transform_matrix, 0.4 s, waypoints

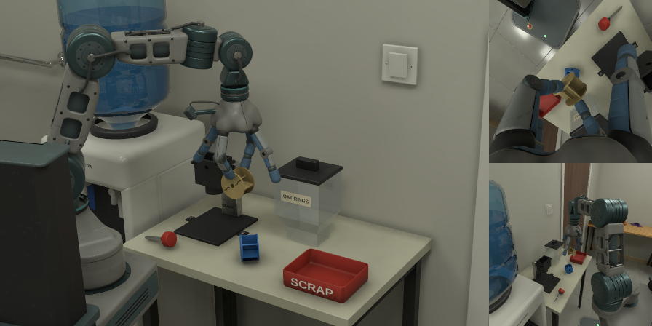R 368 -203 1012, 0 0 -100, 96 -26 0, 34, tips 0 -29 157, 109 0 150, 0 25 157, -98 0 156. Camera -1155 -788 1659, 87 33 -36, 34 -94 -4
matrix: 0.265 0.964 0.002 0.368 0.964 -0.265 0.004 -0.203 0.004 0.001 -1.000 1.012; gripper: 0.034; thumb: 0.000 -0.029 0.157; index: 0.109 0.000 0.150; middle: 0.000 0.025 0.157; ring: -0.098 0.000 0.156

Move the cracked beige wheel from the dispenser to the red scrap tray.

matrix: 0.257 0.966 0.007 0.333 0.966 -0.257 0.003 -0.341 0.005 0.006 -1.000 0.962; gripper: 0.020; thumb: 0.000 -0.016 0.151; middle: 0.000 0.004 0.147
